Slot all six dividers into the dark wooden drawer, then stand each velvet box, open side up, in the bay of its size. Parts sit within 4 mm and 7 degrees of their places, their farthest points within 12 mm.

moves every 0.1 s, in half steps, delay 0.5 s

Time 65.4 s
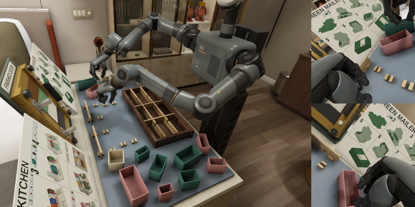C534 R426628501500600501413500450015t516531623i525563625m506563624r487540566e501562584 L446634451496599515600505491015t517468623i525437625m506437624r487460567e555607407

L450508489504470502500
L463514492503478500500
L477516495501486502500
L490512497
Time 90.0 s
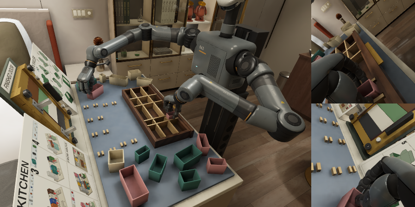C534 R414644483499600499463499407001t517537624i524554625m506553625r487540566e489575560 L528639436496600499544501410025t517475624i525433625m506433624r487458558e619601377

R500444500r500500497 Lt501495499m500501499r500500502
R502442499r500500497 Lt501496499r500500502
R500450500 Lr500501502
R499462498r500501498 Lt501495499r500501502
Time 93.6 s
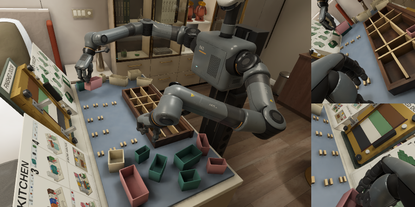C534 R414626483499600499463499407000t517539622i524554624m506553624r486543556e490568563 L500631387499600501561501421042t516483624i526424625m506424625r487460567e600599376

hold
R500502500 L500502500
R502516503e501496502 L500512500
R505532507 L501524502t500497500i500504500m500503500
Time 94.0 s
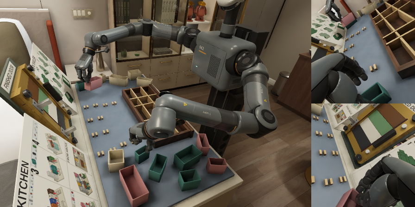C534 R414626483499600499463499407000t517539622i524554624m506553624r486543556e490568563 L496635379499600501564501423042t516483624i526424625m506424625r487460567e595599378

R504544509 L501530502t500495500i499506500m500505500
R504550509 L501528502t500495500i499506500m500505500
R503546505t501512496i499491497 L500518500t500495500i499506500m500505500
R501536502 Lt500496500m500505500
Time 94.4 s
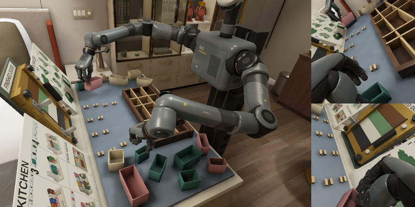C534 R414626483499600499463499407000t517539622i524554624m506553624r486543556e490568563 L496635379499600501564501423042t516483624i526424625m506424625r487460567e595599378

R498526497 Lt500496500
R497518492 Lt501496499i500504499m500502499
R497516492 Lt501491498i499507498m500504498r500500497
R495514493t501510497i500494498m500497499 Lt501487497i499508498m500505498
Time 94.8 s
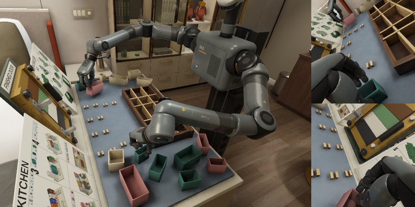C534 R415636485499600499463499407000t517539622i524554624m506553624r486543556e490571564 L496641379499600501564501423032t516478624i526430625m506429625r487460567e595601378

Rt500503499i500498499m500499499 Lt501488497r500500497
Rt500499500i500501500m500501500 Lt501488497i499508498m500505498r500500497
Rt500499500i500501500m500501500 Lm500505499r500500497
Rt500498500i500502500m500502500 Lt502490498i499507498r500500497
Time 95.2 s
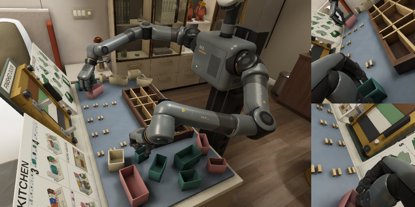C534 R415641484500600499463499407000t517538623i524553624m506553624r486543556e489574562 L496642379499600501564501423026t517476624i525433625m506432624r487460567e595602378

Rt500498500i500502500m500503500 Lr500500497
Rt500496500i500504500m500504500 Lt501491498m500504499
R500500500 Lt501491498i500506499m500503499r500499497
Rt500498500i500505500m500504500r500499505 Lt501492499i500505499
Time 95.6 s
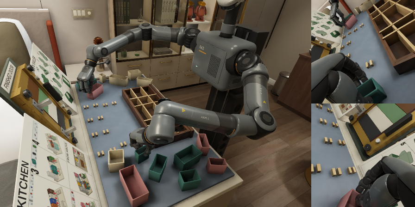C534 R414643483500600499463499407001t516537623i524554624m506554624r486543556e489575561 L496641379499600501564501423024t516474623i525434625m506433624r487459562e595602378

Lt501493499m500502499
Rr500499505 L500498500r500499499
Rr500499505 L500490500t501494499i500504499r500499500
Rr500499505 L502480499t501495499m500501500r500500501
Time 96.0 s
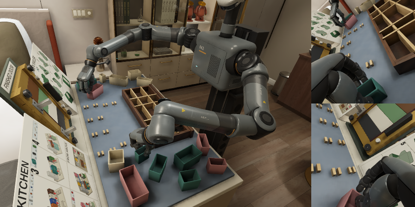C534 R414643483499600499463499407007t516534623i524557624m506558624r486543556e489575561 L496641379499600501564501423025t516475623i525434625m506433624r487459559e595602378

R500504500 L503466500i500503499r500500502
R500508500t500501501i500498500m500498501 L501454502t500496499
Rt500503501i500496500m500496501r500500501 L498446501r500500502e494474492
R500502500t500504500i500495500m500496500 L498442501t501494499i500504499m500502499
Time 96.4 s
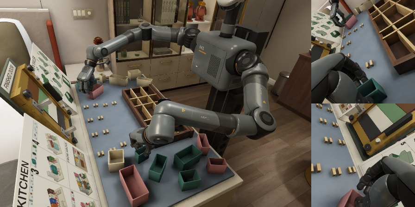C534 R414643483499600499463499407012t516533623i525561624m506561624r487541562e489575561 L496641379499600501564501423025t516475624i525434625m506433624r487458557e595602378

Rt500506500i500495500m500494500 L500450500499500498500t501492498i500505499m500503499r500500499
Rt500505500i500495500m500494500 L500462500t501491498
Rt500505500i500495500m500495500 L502480499t501490498i500506499m500503499r500499498
Rt501503499i500499499m500498499 Lm500504499r500499498
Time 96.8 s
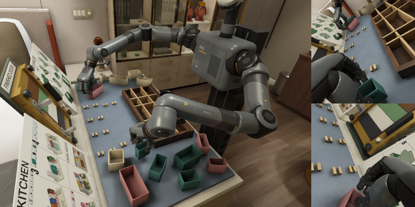C534 R414644483499600499463499407011t516533623i525560625m506560625r487541566e489575561 L496633379499600501564501423026t516476623i525434625m506433625r487458559e595599378

Rt501509497i500497498m500496497r500500498 L500500500
R501500502t502514494i500494497m500494496r500500497
R501492502t502516494i499493497m500493496
R501480502i499492497r500500497 Lt501493499i500505499m500503499
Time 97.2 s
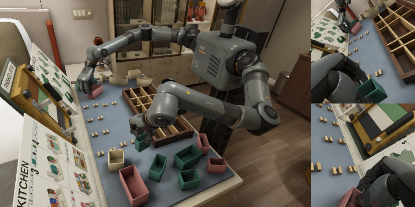C534 R414644483499600499463499407001t516538624i524555625m506554625r487540567e489576561 L496624379499600500564500423025t516475623i525434625m506433624r487458558e594595376

R500464500m500493497r500500497 Lm500502499
R500452500 Lt501494499i500504499
R502444499r500500497e503470505 Lt501494499r500501501
R502442499 Lt501495499m500501500r500501502
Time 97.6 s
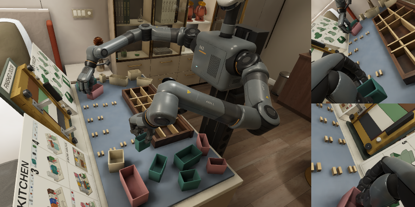C534 R414644483500600499463499407000t516539623i524555624m506554624r487541564e489576561 L496623379499600500564501423025t516475623i525434625m506433624r486457557e594594376

R500448500
R501462502r500501497
R501480502 Lt501494499r500500501
R500492500
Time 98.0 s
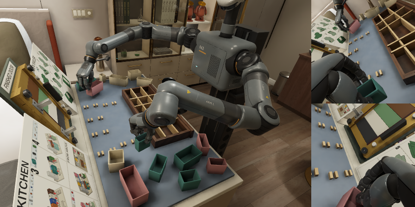C534 R414636483499600499463499407000t516539623i524554624m506553624r487541561e489573562 L496623379499600500564501423025t516476623i525434625m506433624r486457557e594594376

hold
Rr500501499
R503500500
R520500500500496500500
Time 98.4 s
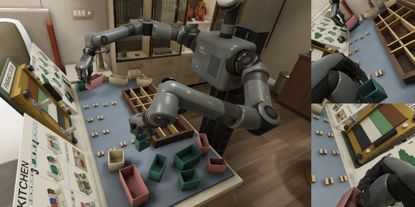C534 R414626483499600499463499407000t516539623i524554624m506553624r487541558e490568563 L496623379499600500564501423026t516476623i525434625m506433625r487458559e594594376

R541500503500490500500
R568498506502480499500
R591498507502474499500e522480548
R604498505502470499500
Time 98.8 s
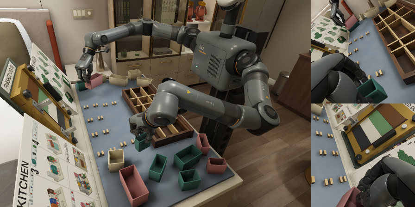C534 R414626483499600499463499407000t516539623i524554624m506553624r487542556e490568563 L496623379499600500564501423026t516476623i525434625m506433625r487458559e594594376

R611498504502468499500
R612498506502466499500
R611500507502468499500
R612498506502468499500
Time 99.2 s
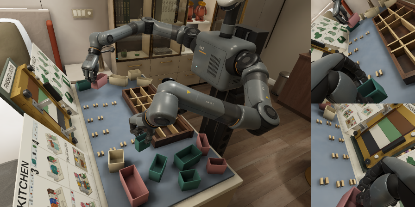C534 R425626484500600499473499404000t516539623i524554624m506553624r486542556e492567568 L496623379499600500564501423026t516476623i525434625m506433625r487458559e594594376

R612500506502468499500
R614498505503466498500e522482524
R612498506503466498500
R611498504502468499500
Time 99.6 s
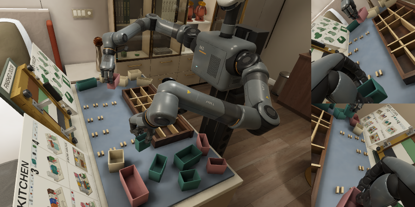C534 R448625485499600500496500400000t516539623i524554624m506553624r486542556e497563579 L496623379499600500564501423026t516476623i525434625m506433625r487458559e594594376

R611500504502468499500
R605502506502468499500
R595506506502472499500
R571512503502480499500
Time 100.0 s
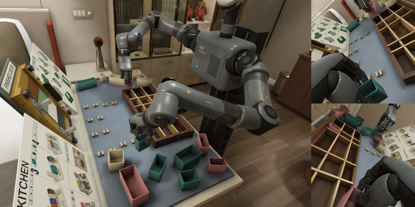C534 R472625486499600501520501402000t516539623i524554624m506553624r486542556e503560586 L496623379499600500564501423026t516476623i525434625m506433625r487458559e594594376

R543516501502488499500
R520512500500494497500
hold
hold
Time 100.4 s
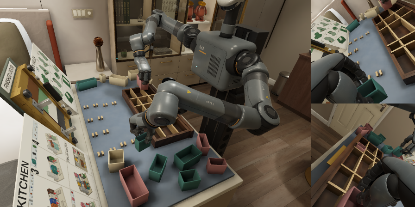C534 R495625487499600502542502409000t516539623i524554624m506553624r486542556e507558590 L496623379499600500564501423026t516476623i525434625m506433625r487458559e594594376

hold
R499512498501500502500
R499524498
R500530500
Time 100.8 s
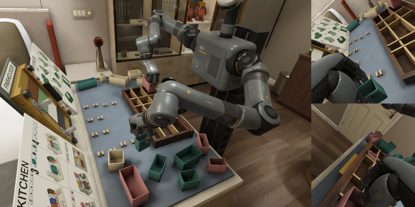C534 R504627488499600502549502413000t516539623i524554624m506553624r486542556e507559591 L496623379499600500564501423026t516476623i525434625m506433625r487458559e594594376

R500532500e494506495
R500538500501500502500e492508496
R500540500e491512494
R500534500
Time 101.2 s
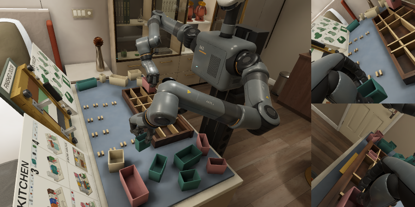C534 R503629487499600503549503413000t516539623i524554624m506553624r486542556e507559590 L496623379499600500564501423026t516476623i525434625m506433625r487458559e594594376

R500526500
R500514500
R501508502
hold
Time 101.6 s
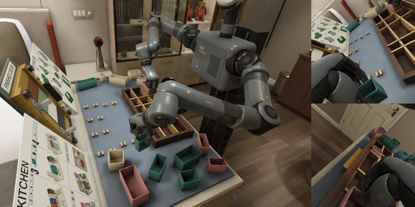C534 R503637487499600503549503413000t516539623i524554624m506553624r486542556e505561589 L496623379499600500564500423026t516476623i525434625m506433625r487458559e594594376

hold
hold
R500504503t501508498i500497499m500497499 L506500518500502500500
R500500503t500501500i500499500m500499500 L513498540500506500500
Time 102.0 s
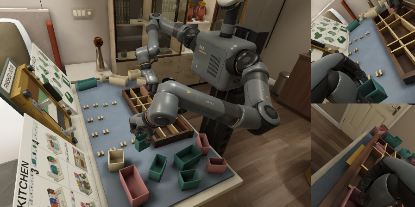C534 R503641487498600503549503413000t516539623i524554624m506553624r486542556e504563588 L496623379499600500564501423026t516476623i525434625m506433625r487458559e594594376

R501498502t500499500i500501500m500501500 L525496566500508500500
R501492502t500499500i500502500m500502500 L533496587500510500500
R501470502t500499500i500503500m500503500 L539498600500512500500
R497452502500502500500t500502500i500499500m500499500 L541498606501514502500
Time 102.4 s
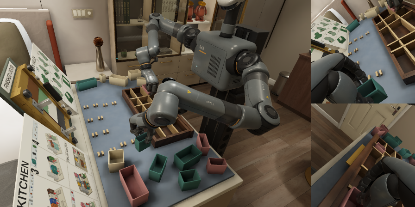C534 R503641487498600503549503413000t516539623i524554624m506553624r486542556e504563588 L496623379499600500564501423026t516476623i525434625m506433625r487458559e594594376

R482456513500508500500t500496499i500504500m500505500r500500501 L541496606501514502500
R461470528499514498500t500494500i501506500m500507500r500499505 L540496604500514500500e513498498
R438484544497522500500r500497506 L538502601500514500500e507502500
R423492555497526500500r500498507 L533506592500512500500
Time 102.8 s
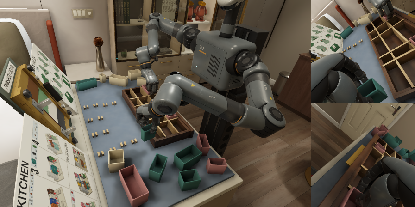C534 R503640488499600503549504413002t516537624i524556624m506555625r486542556e504563588 L501623395499600500559500419026t516476623i525434625m506433625r487458559e599596376

R421498558499528498500r500499505 L526512567502508499500
R419498558500530500500t501499500r500500504 L516516540502506499500
R420500557498530501500 L507512517
R419500558498530501500
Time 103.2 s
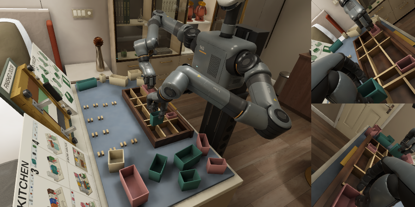C534 R498632491499600503543503410011t516533624i525560624m506560625r487542559e508559592 L510623417498600499550500413026t516476623i525434625m506433625r487458559e604597375

R420500560498530501500 L500500500
R420500560498530501500
R419500558498530501500
R420502557498528501500
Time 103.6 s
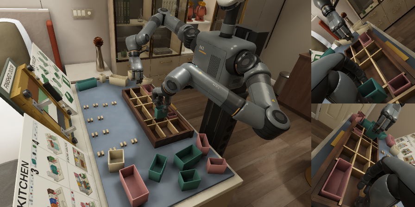C534 R480631504500600502522502403015t517531624i525562624m506562625r487540566e516557598 L515625430498600499545500411026t516476623i525434625m506433625r487458559e605599376

R427510552498526501500
R438518547500524500500
R458524530500516500500
R480524514500508500500
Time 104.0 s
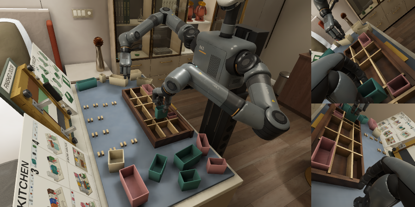C534 R463631517500600500500500400016t517530624i525562624m506562625r487540566e519556600 L515625430498600500545500411026t516476623i525434625m506433625r487458559e605599376

R495516503
hold
hold
hold
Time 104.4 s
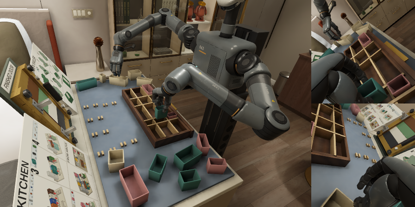C534 R448634528500600499481499402016t517530624i525562624m506562625r487540566e519557600 L515626430498600500545500411026t516476623i525434625m506433625r487458559e605599376

L500512500
L500524500501498502500
L500530500
L500532500
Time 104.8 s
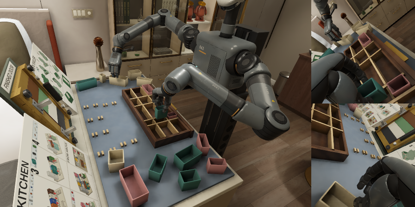C534 R447637528500600499479499402016t517530624i525562624m506562625r487540566e517558600 L515626430498600500545500411026t516476623i525434625m506433625r487458559e605599376

L501538502
L500542500498500501500
L500536500
L502526499
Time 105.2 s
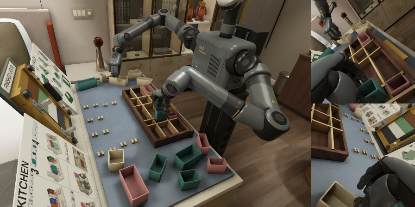C534 R447637528500600499479499402016t517530624i525562624m506562625r487540566e518558600 L515629430498600500546501411026t516476623i525434625m506433625r487458559e605600376

L500514500
L500508500
hold
Lt502493499m500502499
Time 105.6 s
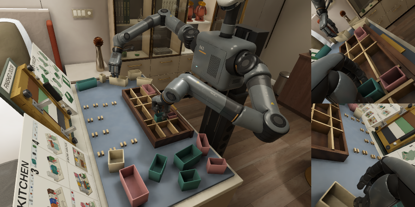C534 R447637528500600499479499402016t517530624i525562624m506562625r487540566e518558600 L515637430498600500546501411026t516476623i525434625m506433625r487458559e607603377

hold
Lr500500499
R500502500 Lt501494499i500502500
R498514501 L500502500t500498500i500501500m500501500r500500499
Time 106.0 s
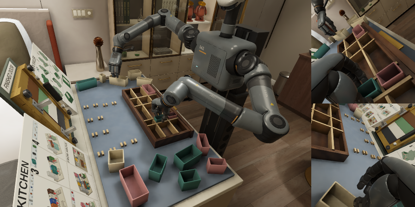C534 R447637528499600499479499402016t517530624i525562624m506562625r487540566e518558600 L514640430497600500546501411026t516476623i525434625m506433625r487458559e608604378

R497526500t500504500i500498500m500497500 L500500500t500501500i500499500m500499500r500500501
R499532498t500506500i500496500m500495500 Lt500501500i500499500m500498500r500500501
R500528500t500506500m500495500 Lt500502500i500498500m500497500
R501516502t500506500i500496500m500495500e495500496 L502498499t500502500i500497500m500497500
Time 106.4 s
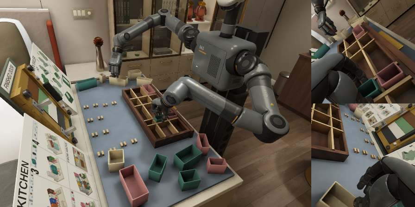C534 R447637528499600499479499402016t517530624i525562624m506562625r487540566e518558600 L514640430497600500546501411025t517476624i525434625m506433624r487458559e608604378

Rt500505500i500496500m500495500e498494497 L502492499t500505500i501492500m500494500r500500501
Rt500505500i500496500m500494500 L500474500t500503500r500501504
R500500500t500501499i500495500m500498499 L502458496t500495500i500504500m500503500r500502507
Rt500503499i500499500m500498499 L511460477t500492500i500505500m500509500
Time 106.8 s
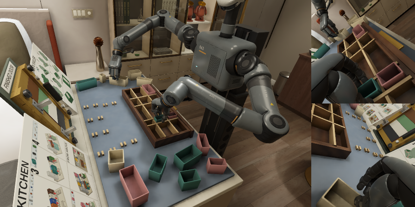C534 R447642528500600499480499402009t517534624i525560624m506559625r487540566e516559599 L514640430497600500546501411028t517478624i525434625m506432624r487458559e608604378

R500498500t501509497i500498499m500496498 L524472454502498499500i499505500m500510500
R500492500t501515495i500495497m500494497r500500497 L533484430502496499500t500494500i499506500m500505500
R502480499t502518494i499493497m500492496 L541494412502496499500t500495500m500503500
R502464499i499492497r500500497 L545498404502494499500t500500499i500501500m500500501
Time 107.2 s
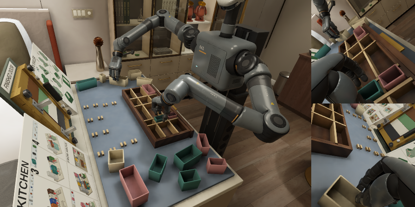C534 R447643528499600499480499402000t517538624i524556625m506554626r487540566e516559599 L515636430497600500546501411038t516481624i526426625m506426624r487459562e607603377

R500452500t502516494m500492496r500500497 L545500404t501495498i500502499m500503499
R501444502r500500497 L545500404499496498500t500498500i500501500m500501500
R501442502r500500497 L543502405499494498500
R500450500 L541508412502494499500e541474505
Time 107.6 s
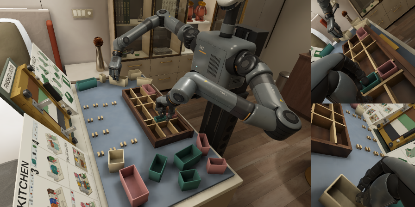C534 R447643529500600499480499402000t517540624i524556624m506554625r487540565e516559599 L520631418497600500547501412020t517472624i525435625m506436624r487460566e614598376

R500464500500498500500r500501497 L538514422502496499500
R500480500 L525520445
L515522470499498498500
R500500500r500501499 L506516488
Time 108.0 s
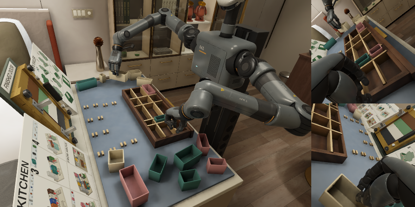C534 R447632529499600499479499402000t517541624i524556625m506554625r487540561e518557600 L530630398498600501551502414015t517469623i525437625m506438624r487460566e628592376

hold
hold
hold
L500514500
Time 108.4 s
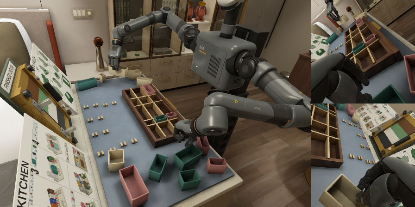C534 R447625528499600499480499402000t517541624i524556625m506554625r487541558e520555601 L537634383498600502553503415015t517469624i525437625m506438625r487460566e634589377

L500526500t500497500i500504500m500503500
L500532500t500495500i499506500m500505500
Ri499491497r500501499 L500528500t500495500i499506500m500505500
R500500500 L500518500t500495500i499506500m500505500
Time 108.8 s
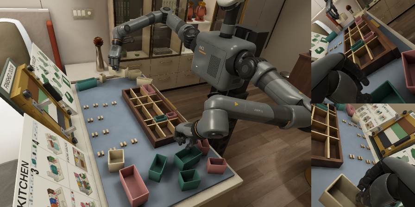C534 R447625529499600499480499402000t517541624i524556625m506554625r487542557e520555601 L537635383498600501553502416015t517469624i525437625m506438625r487460566e635589378

Lt500495500i499506500m500505500
Lt500495500m500505500
Lt500498499i500503499m500501499
Lt501492497i500506497m500502498r500500499
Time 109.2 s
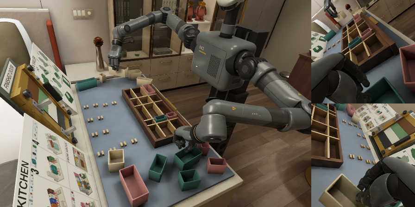C534 R447626529499600499480499402000t517541624i524556625m506554625r487542557e520555601 L537640383498600501553502416010t517467624i525440625m506440625r487460566e635591378

Lt502486494i499508496m500505496r500500497
L500492500t502484494i499508497m500506497
L501480502i499509497r500500497
L501464502r500500497
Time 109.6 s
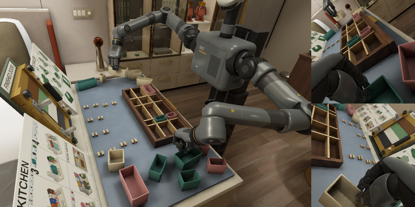C534 R447626529499600499480499402000t517541624i524556625m506554625r486543556e520555601 L537642383498600501553502416000t517462624i524446626m506446625r487460566e635592378

L500454500
L500444500r500500497
L500440500
L500450500r500499497e498478497
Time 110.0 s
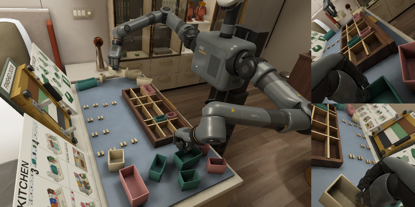C534 R447626528499600499480499402000t517541624i524556625m506554625r486543556e520555601 L537641383498600501553502416000t517461623i524446625m506446624r487460564e635592378

L500464500e498480497
L500480500
Lr500499499
hold
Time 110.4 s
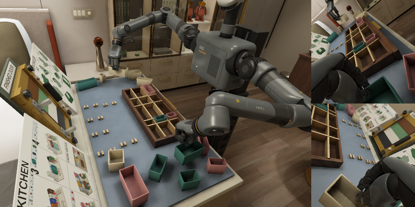C534 R447626528499600499480499402000t517541624i524556625m506554625r486543556e520555601 L537631383498600501553502416000t516461623i524447625m506446624r487460560e635589377

hold
L492500516500494500500
L480500534500486500500
L469498559500478500500
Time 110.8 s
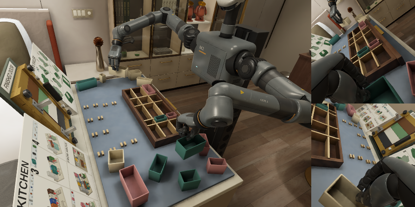C534 R447626529499600499480499402000t517541624i524556625m506554625r486543556e520555601 L537624383498600501553502416000t516461623i524447625m506446624r487459558e635585377

L460498578500470500500
L453498590500466500500
L449498593500462500500
L449498593501462502500
